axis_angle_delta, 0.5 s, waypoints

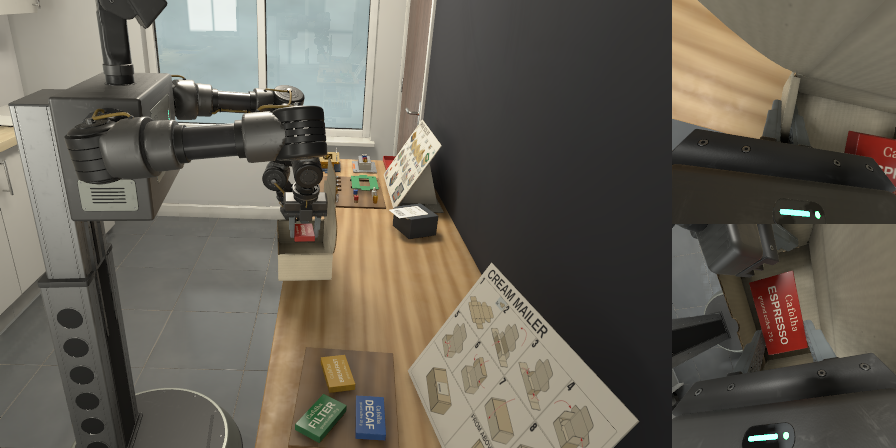R 476 11 154, 0 27 -96, 100 0 -1, 54. L 507 144 93, 50 0 -87, 0 -100 0, 9. Base. Camera 397 -1235 746, 12 90 -41, 99 -11 4

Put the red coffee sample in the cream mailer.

right position: 0.2 0.1 -7.4; rotation: 0.51 -0.83 -0.22 0.3; gripper: 5.0
left position: 0.0 -0.1 0.0; rotation: -0.85 -0.52 -0.11 0.1; gripper: 0.0
base: 0.0 0.0 0.0
